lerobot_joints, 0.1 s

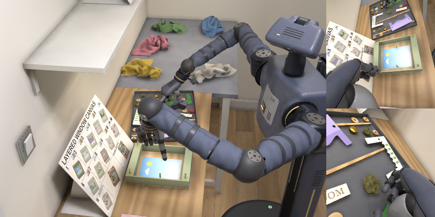R joints 81 94 -107 109 81 -29 2, 435 -451 27, 0 0 -100, 96 27 0, 19, tips 17 23 107, 17 71 107, 6 44 75, -10 40 66, -22 39 59. L joints 101 36 -78 71 113 -96 -35, 561 187 311, -17 20 -97, -19 95 23, 96, tips 15 12 123, 21 -106 124, 4 -106 125, -13 -107 122, -28 -104 102. Torso joints 658. Base. Camera 653 1139 1165, -9 -81 -59, -99 13 -2
{"right_j1.pos": 81.2, "right_j2.pos": 94.1, "right_j3.pos": -106.9, "right_j4.pos": 109.2, "right_j5.pos": 80.5, "right_j6.pos": -28.8, "right_j7.pos": 2.0, "right_grip.pos": 20, "right_thumb_x.pos": 16.9, "right_thumb_y.pos": 22.9, "right_thumb_z.pos": 106.8, "right_index_x.pos": 16.9, "right_index_y.pos": 70.7, "right_index_z.pos": 107.3, "right_middle_x.pos": 6.1, "right_middle_y.pos": 43.8, "right_middle_z.pos": 74.6, "right_ring_x.pos": -9.8, "right_ring_y.pos": 40.3, "right_ring_z.pos": 65.9, "right_little_x.pos": -21.6, "right_little_y.pos": 39.3, "right_little_z.pos": 59.4, "left_j1.pos": 100.8, "left_j2.pos": 36.5, "left_j3.pos": -78.0, "left_j4.pos": 71.1, "left_j5.pos": 112.9, "left_j6.pos": -95.8, "left_j7.pos": -35.0, "left_grip.pos": 100, "left_thumb_x.pos": 15.0, "left_thumb_y.pos": 12.0, "left_thumb_z.pos": 123.1, "left_index_x.pos": 21.1, "left_index_y.pos": -105.6, "left_index_z.pos": 124.2, "left_middle_x.pos": 4.0, "left_middle_y.pos": -106.2, "left_middle_z.pos": 125.3, "left_ring_x.pos": -12.6, "left_ring_y.pos": -106.9, "left_ring_z.pos": 121.5, "left_little_x.pos": -28.2, "left_little_y.pos": -104.4, "left_little_z.pos": 102.2, "t1.pos": 657.9, "forward.pos": 0.0, "left.pos": 0.0, "turn_left.pos": 0.0}

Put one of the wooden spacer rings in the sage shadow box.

{"right_j1.pos": 80.9, "right_j2.pos": 89.8, "right_j3.pos": -105.8, "right_j4.pos": 108.1, "right_j5.pos": 59.6, "right_j6.pos": -33.1, "right_j7.pos": 35.3, "right_grip.pos": 20, "right_thumb_x.pos": 17.0, "right_thumb_y.pos": 22.8, "right_thumb_z.pos": 106.8, "right_index_x.pos": 17.4, "right_index_y.pos": 70.5, "right_index_z.pos": 108.0, "right_middle_x.pos": 6.1, "right_middle_y.pos": 43.8, "right_middle_z.pos": 74.7, "right_ring_x.pos": -10.3, "right_ring_y.pos": 40.1, "right_ring_z.pos": 66.5, "right_little_x.pos": -21.5, "right_little_y.pos": 39.4, "right_little_z.pos": 59.5, "left_j1.pos": 100.8, "left_j2.pos": 36.5, "left_j3.pos": -78.0, "left_j4.pos": 71.0, "left_j5.pos": 112.9, "left_j6.pos": -95.8, "left_j7.pos": -35.0, "left_grip.pos": 100, "left_thumb_x.pos": 15.0, "left_thumb_y.pos": 12.0, "left_thumb_z.pos": 123.1, "left_index_x.pos": 21.1, "left_index_y.pos": -105.6, "left_index_z.pos": 124.2, "left_middle_x.pos": 4.0, "left_middle_y.pos": -106.2, "left_middle_z.pos": 125.3, "left_ring_x.pos": -12.6, "left_ring_y.pos": -106.9, "left_ring_z.pos": 121.5, "left_little_x.pos": -28.2, "left_little_y.pos": -104.4, "left_little_z.pos": 102.2, "t1.pos": 657.9, "forward.pos": 0.0, "left.pos": 0.0, "turn_left.pos": 0.0}
